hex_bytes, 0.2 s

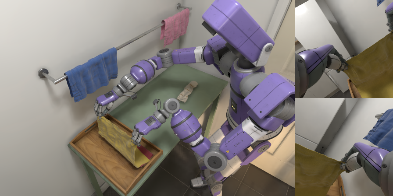R -252 749 690, -39 88 -27, -74 -47 -48, 0, tips 15 41 125, 22 52 126, 4 49 127, -12 47 122. L -69 750 538, -41 88 -24, 68 47 57, 0, tips 16 -46 125, 22 -56 127, 3 -48 125, -12 -47 122. Base. Camera 972, -1 68 74, 100 2 0

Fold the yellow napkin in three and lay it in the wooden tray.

804802801800800800FFF800800800800800800800800800800800800800800800800800800FFF800800800800800800800800800800800800800800800
